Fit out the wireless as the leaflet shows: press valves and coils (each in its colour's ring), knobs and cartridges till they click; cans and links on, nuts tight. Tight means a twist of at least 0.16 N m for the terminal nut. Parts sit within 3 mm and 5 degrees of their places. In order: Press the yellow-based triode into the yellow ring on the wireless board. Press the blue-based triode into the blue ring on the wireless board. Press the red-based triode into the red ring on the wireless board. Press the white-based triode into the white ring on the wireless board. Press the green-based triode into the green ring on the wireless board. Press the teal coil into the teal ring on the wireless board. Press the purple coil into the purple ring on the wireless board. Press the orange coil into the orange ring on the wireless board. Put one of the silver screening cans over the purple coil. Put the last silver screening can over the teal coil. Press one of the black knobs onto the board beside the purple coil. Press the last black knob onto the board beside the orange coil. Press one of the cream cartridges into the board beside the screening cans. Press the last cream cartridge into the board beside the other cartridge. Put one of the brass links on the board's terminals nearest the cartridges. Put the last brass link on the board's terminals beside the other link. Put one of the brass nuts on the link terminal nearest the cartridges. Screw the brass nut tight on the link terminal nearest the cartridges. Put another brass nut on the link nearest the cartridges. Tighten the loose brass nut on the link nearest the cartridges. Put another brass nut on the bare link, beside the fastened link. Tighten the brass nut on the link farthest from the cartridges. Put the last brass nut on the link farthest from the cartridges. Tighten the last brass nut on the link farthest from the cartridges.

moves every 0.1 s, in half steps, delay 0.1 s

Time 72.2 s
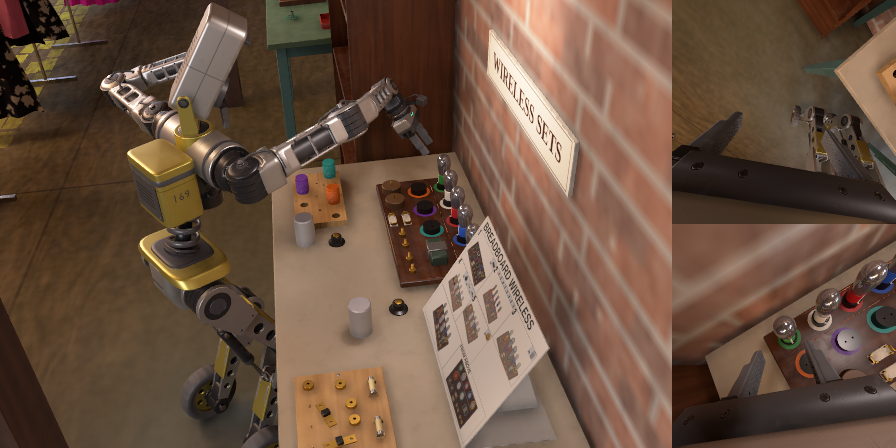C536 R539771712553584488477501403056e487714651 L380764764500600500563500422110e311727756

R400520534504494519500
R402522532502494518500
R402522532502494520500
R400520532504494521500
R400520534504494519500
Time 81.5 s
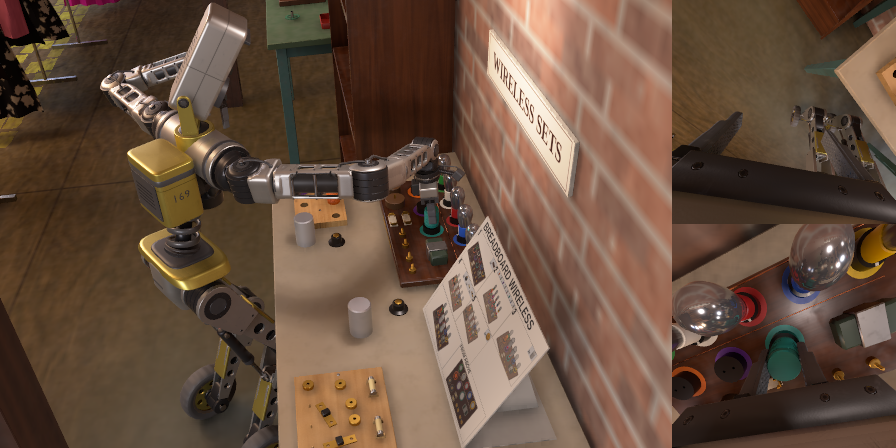C536 R541792652510599499492500400036e499722593 L380764764500600500563500422110e311727756

hold
R500500500500500500500
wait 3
R500500500500500500513
hold
hold
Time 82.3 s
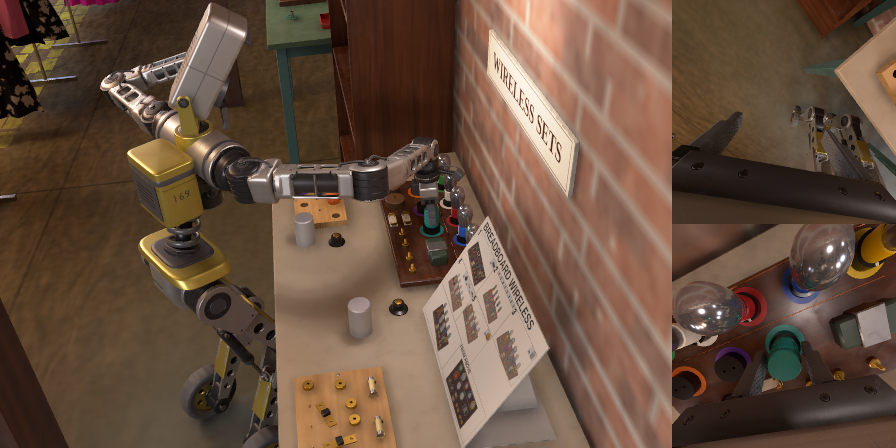C536 R541792652510599499492500400049e499722593 L380764764500600500563500422110e310727756

hold
R500494500
R500478500
R498454504
R491430507
R476420516500500500506
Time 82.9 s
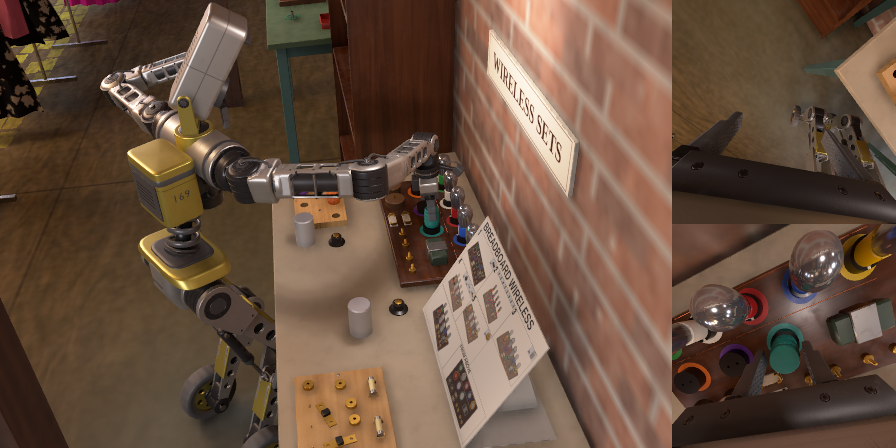C536 R540783653510599499492500400049e498719592 L380764764500600500563500422110e310727756

R453430529
R433452543
R422480552
R417502558e505488531
R415512557e504486535
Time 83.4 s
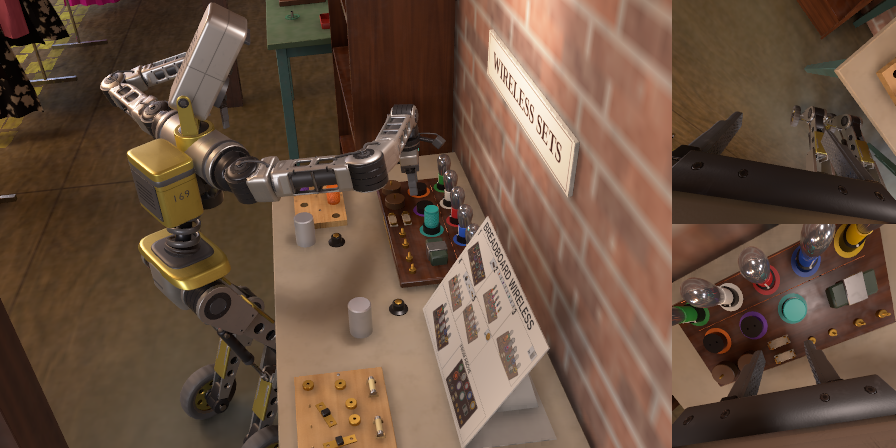C536 R522772665510599499492500400055e498714596 L380764764500600500563500422110e310727756

R414514555
R414514555
R416514555
R415514557
R415514557
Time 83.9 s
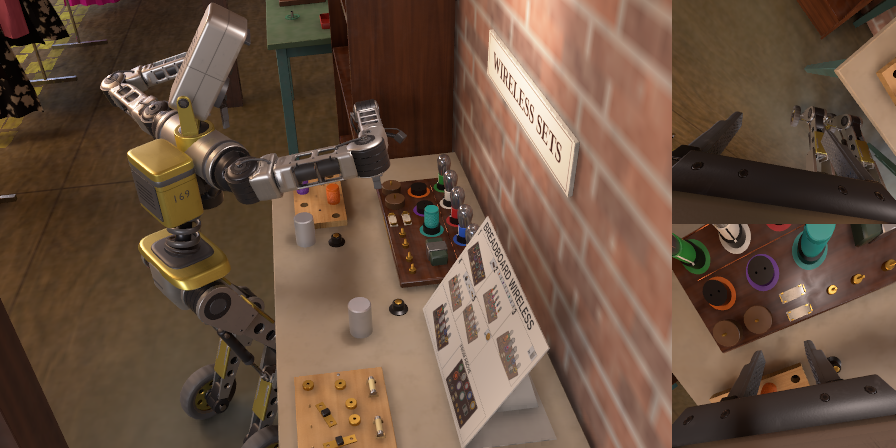C536 R501776679510599499492500400055e499712610 L380764764500600500563500422110e311727756

R416514555e494490572
R416512555
R414512555
R414514555
R415514557
